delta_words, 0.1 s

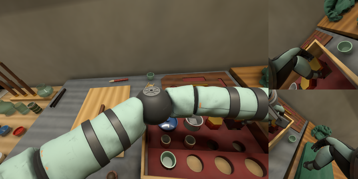R 481 293 95, 1 100 0, 41 0 91, 46, tips 13 10 104, 18 69 105, 3 69 105. L 321 381 217, 1 100 -1, -8 -1 -100, 35, tips 12 -15 105, 17 -63 105, 3 -63 105. Base. Head 25 28. Camera 465, -9 69 72, 99 13 0

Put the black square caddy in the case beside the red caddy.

R right 0 tipaway 0t500500500i500500500m500500500 L right 1 down 7 near 1 close 15t502486497i500509499m500504499 B500500500
